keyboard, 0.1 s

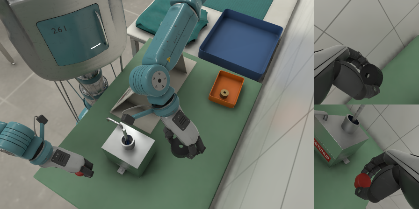R -243 727 209, 0 100 0, 95 0 -30, 31, tips 16 25 124, 24 71 125, 6 71 125. L 59 602 237, 0 100 0, -82 0 57, 45, tips 16 -19 124, 24 -80 126, 6 -80 125. Base. Camera 840, 0 85 52, 100 1 0

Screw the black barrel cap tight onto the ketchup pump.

R> x15 L> a19 r4 w7 q4 x14
